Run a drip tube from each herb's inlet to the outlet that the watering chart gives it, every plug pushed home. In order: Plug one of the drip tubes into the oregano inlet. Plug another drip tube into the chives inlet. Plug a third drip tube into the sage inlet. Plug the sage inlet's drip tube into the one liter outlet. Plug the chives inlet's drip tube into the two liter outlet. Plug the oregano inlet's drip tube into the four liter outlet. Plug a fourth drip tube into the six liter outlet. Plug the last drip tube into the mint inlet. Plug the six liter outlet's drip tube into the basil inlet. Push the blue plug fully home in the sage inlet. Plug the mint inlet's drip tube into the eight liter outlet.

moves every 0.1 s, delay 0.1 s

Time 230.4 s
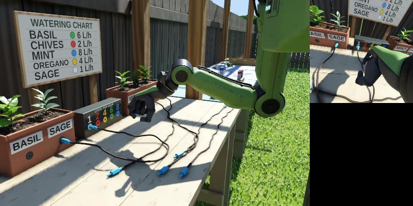C516 R492572443471593478429494570013t518527606i518567608m507543574r490540566e596551435

R501500500 B464502431
B462502426
B462503425
B463503425
B465502430
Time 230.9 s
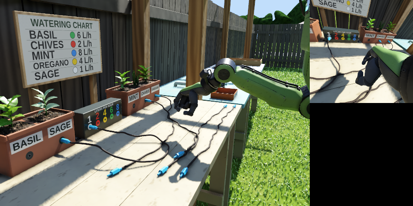C516 R533572462466593486450494586013t518527606i518567608m507543574r490540566e631551428

B469502439
B473502447
B479501458
R498500500 B486501472
B493501484
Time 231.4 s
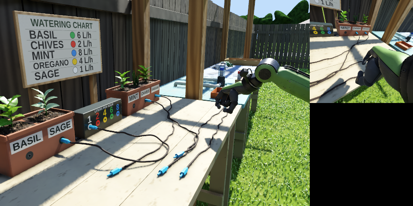C516 R567572469464593494468494595013t518527606i518567608m507543574r490540566e657551415

B496500497
B493500512
R499500500 B487500527
B480500541
B473499554
